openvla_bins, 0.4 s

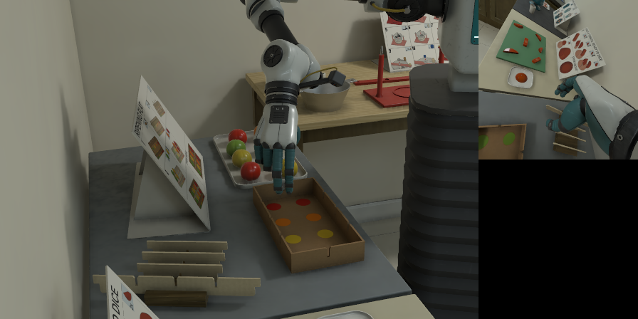R 88 36 1151, 5 92 38, -20 39 -90, 59, tips 15 9 124, 24 81 125, 6 85 125, -10 40 66, -21 39 60. Base. Camera 749, -5 -91 -42

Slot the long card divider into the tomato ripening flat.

100 142 145 124 122 130 72 128 137 128 128 119 128 128 116 128 128 128 128 128 128 128 128 128 128
